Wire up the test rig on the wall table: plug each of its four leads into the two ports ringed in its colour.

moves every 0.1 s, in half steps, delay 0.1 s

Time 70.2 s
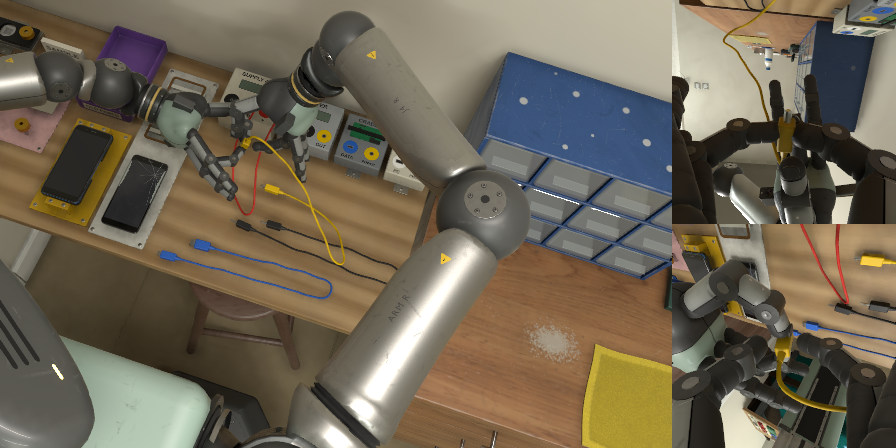C568 R480737383446584491582549471021t500478645i523600632m500517647r477602630e547660318 L479740382591526469533500595006t500514628i523421645m500490630r477415642e348695366

Rt500505500m500494500
R499500496t500505500m500494500
Rt500505500m500494500
Rt500505500m500499499
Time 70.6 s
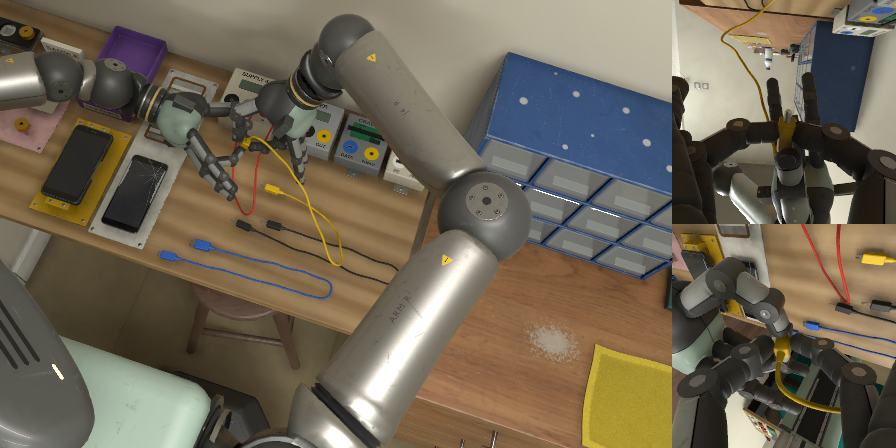C568 R480737382446584492582549471011t500483645i523600632m500512648r477602630e547661318 L479740382591526469533500595006t500514628i523421645m500490630r477415642e348695366

Rt500506498m500489495 L500498497
R499500496t500517492i500499500m500472485r500495504
Rt500526485i500497503m500459472r500494505
Rt500528483i500495504m500457468r500494505
Rt500528483i500495504m500457468r500494505
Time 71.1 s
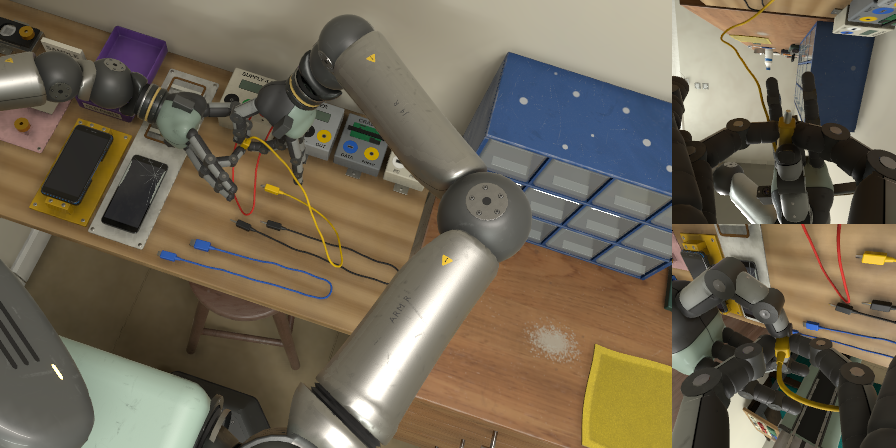C568 R480737382446584492582549471006t500486645i523597634m500510647r477599632e547661318 L479740382591526469533500595006t500514628i523421645m500490630r477415642e348695366

Ri500495504r500494505
Rt500527484i500495503r500493505
Rr500494504
Ri500497502 Lt500494497i500501500m500511494
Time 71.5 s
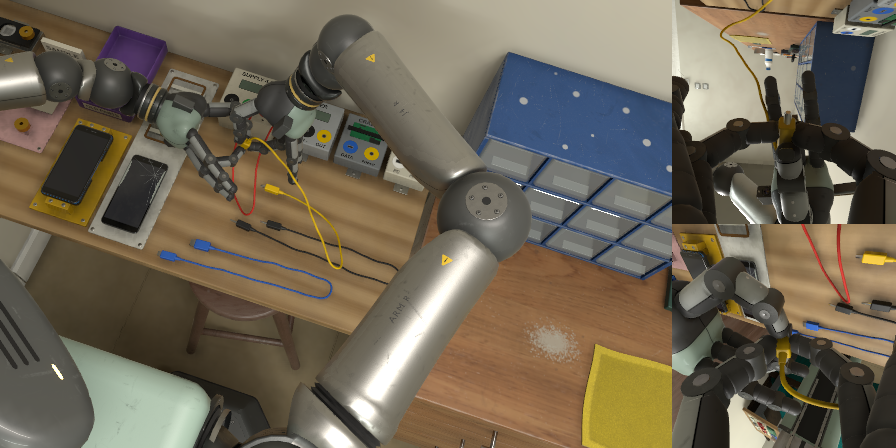C568 R479737382447584491582549471005t500487644i523591639m500510646r477592638e547661318 L479740382591526469533500595006t500514628i523421645m500490630r477415642e348695366

Ri500495503r500496502 Lt500501500i500499500m500501500
Li500499500m500499500
Ri500497502r500496502 Lt500501500
Ri500497501r500495502 L500500497t500501500i500501500
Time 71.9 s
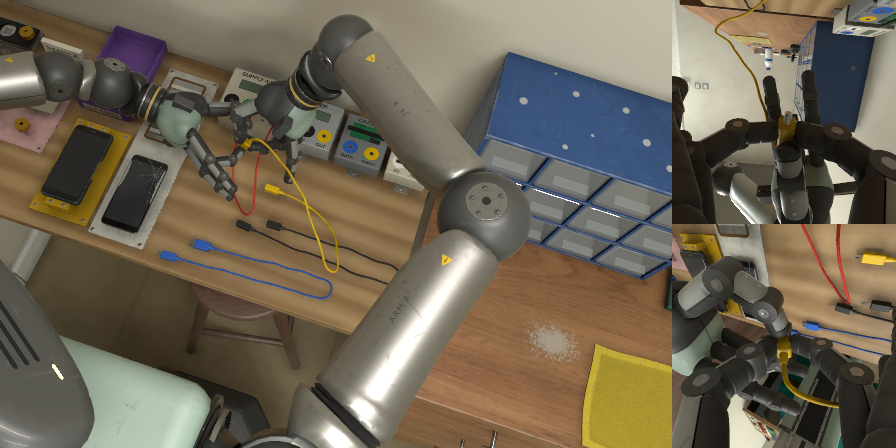C568 R480737382447584491582549471005t500488644i523586642m500510647r477586641e547661318 L479739382591526469533500595009t500516629i523420645m500489630r477415642e348695366

Lt500501500m500499500
Rr500495502 Lt500505500i500499499m500495500r500499499
Ri500497501r500496502 Lt500509500i500487493m500490500r500491494
Ri500496502 Lt500506500i500486492m500492500r500487491
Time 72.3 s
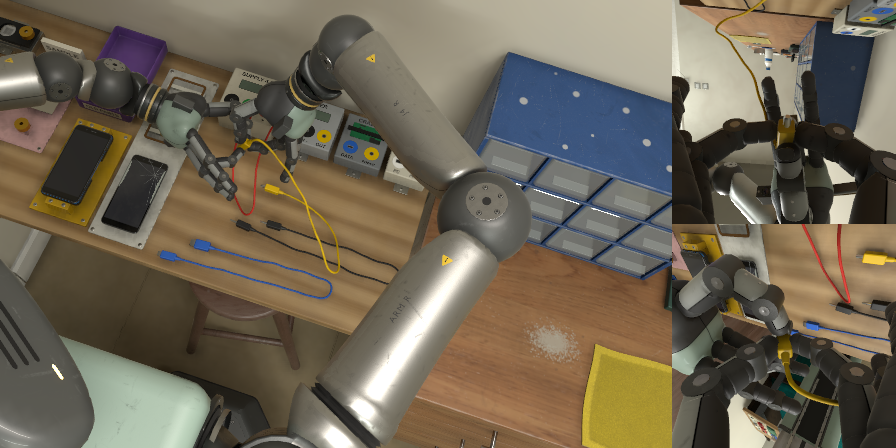C568 R479737382446584492582549471005t500488643i523582643m500511647r477581644e547661318 L479740382591526469533500595012t500517629i523421645m500487630r477415642e348695366

Lt500502500i500487492m500496500r500487490
Li500488491
Li500490492r500494495
L492498500i500493494
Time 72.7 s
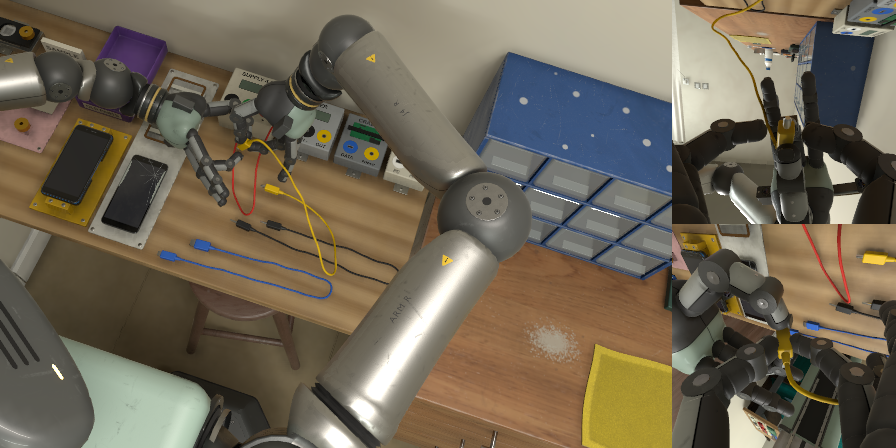C568 R479737382446584492582550471005t500488643i523579645m500511647r477578645e547661318 L479740382591526469533500595025t500522628i523405635m500480630r477402633e348695366

L479498504
L470498509501500504500i500498498
L470500509503502509500
R503498500499504499500 L480504505508502517500
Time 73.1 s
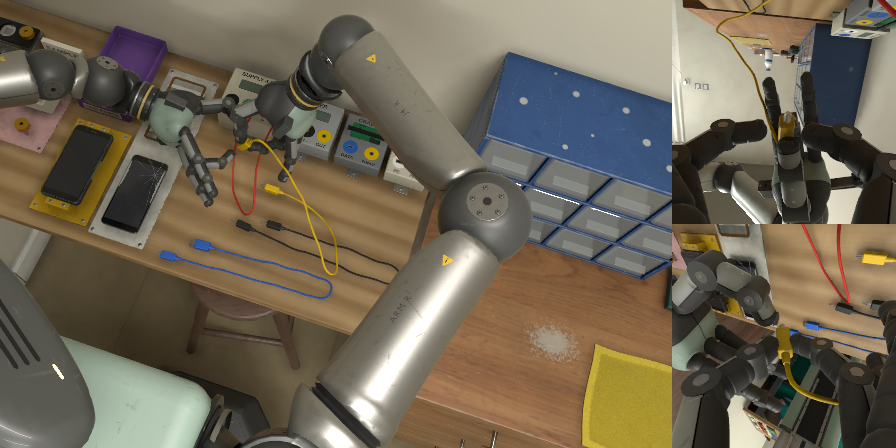C568 R479737382446584492582550471005t500488643i523578645m500511647r477578645e547661318 L475740384591527469533500595024t500522629i523398630m500480630r477398629e345694365

R511500503494510497500 L494510500513502532500
R522502509490522495500 L507512496517504542500
R533504518488534493500 L511514495521506549500
R542506524483542491500 L513518493522504553500e572424534
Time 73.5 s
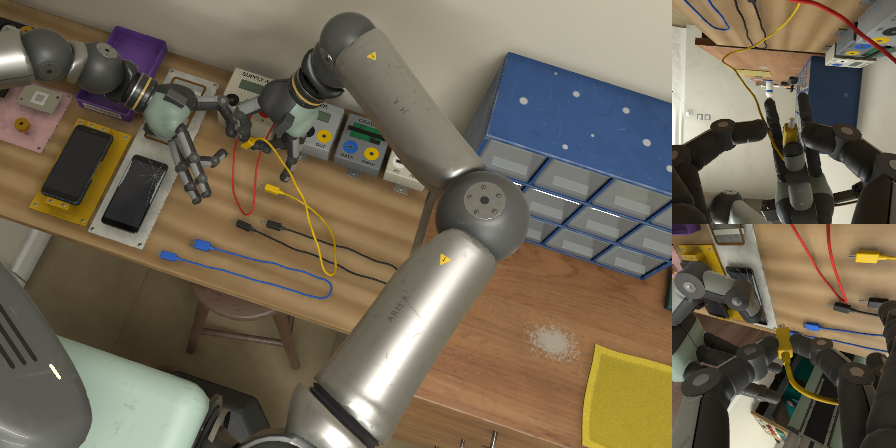C568 R482737384448585493580546462005t500488643i523578645m500511647r477578645e547661318 L473742384583548470535499594024t500522629i523398629m500480630r477398629e348686368

R549506526479550487500 L513516493522504556500e591422533
R550506527478554485500 L511516495522504556500
R550506530478556488500 L513518493522504556500
R550508530479556489500 L513520493521504554500
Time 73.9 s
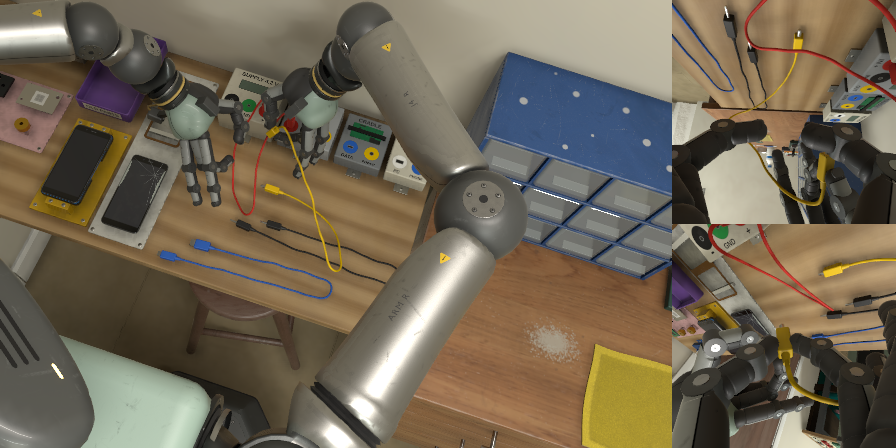C568 R492739390454589498564532430005t500488643i523578645m500511647r477578645e546661319 L475747384556580479538498592024t500522629i523398629m500480630r477398630e365670374

R550508530482556489500 L514518495522504553500
R551508529485556490500 L513516493522504550500
R551506529485558490500e480500513 L512514492520504545500
R549506529485558490500e474492516 L507512493514502536500
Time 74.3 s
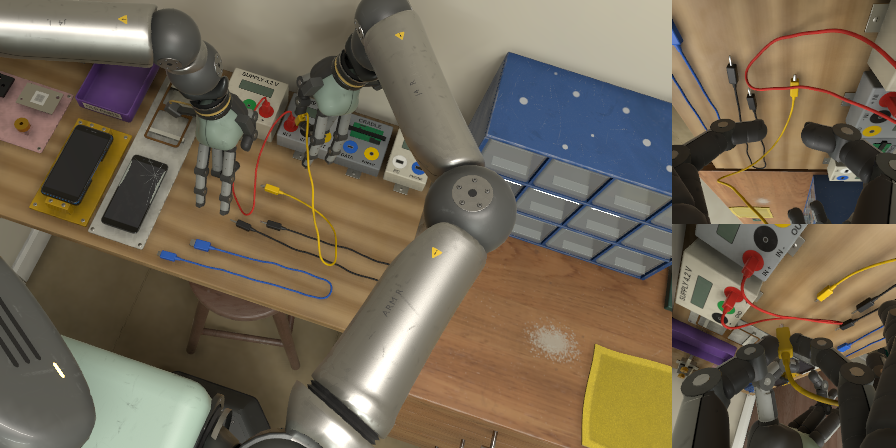C568 R503741398461592503530516406004t500488643i523578645m500511647r477578645e544663321 L477752383520598492541499591024t500522629i523398629m500480630r477398630e393659374

R543508528486558491500 L503510494509502524500
R533522524486560491500 L500504497505502514500
R516542515488558493500 L499502499503500506500
R504548510490554495500
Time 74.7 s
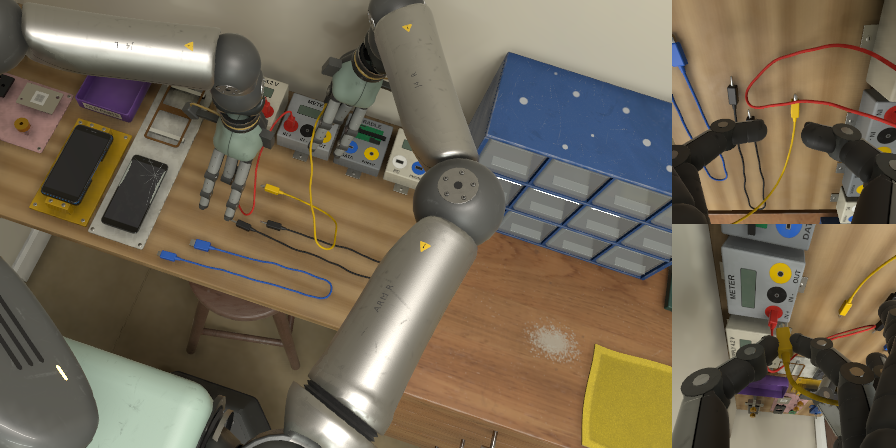C568 R514744404470595508487505401004t500488643i523578645m500511647r477578645e540663323 L478754383500600499543500590024t500522629i523398629m500480630r477398630e409657370

R500544506493548496500
R500538503496534496500
R499534499497518497500
R497524497499508499500
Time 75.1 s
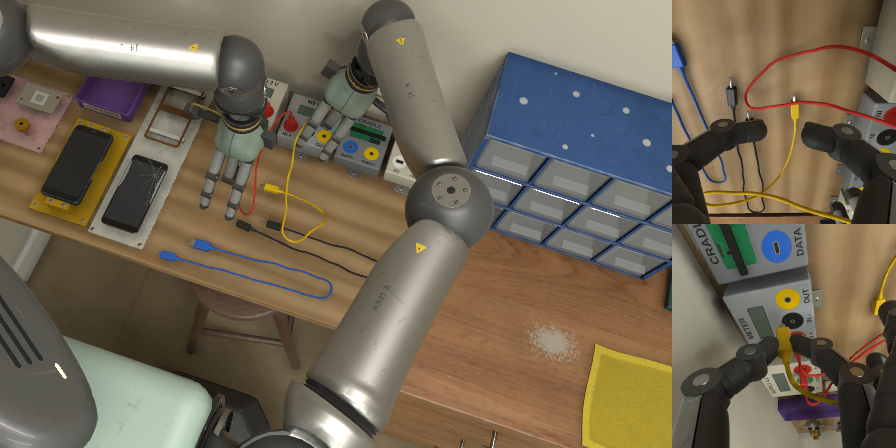C568 R515754406477597512454500411004t500488643i523578645m500511647r477578645e540670324 L478755383500600500543500590024t500522629i523398629m500480630r477398630e410657369

R497510497500502500500
hold
hold
hold
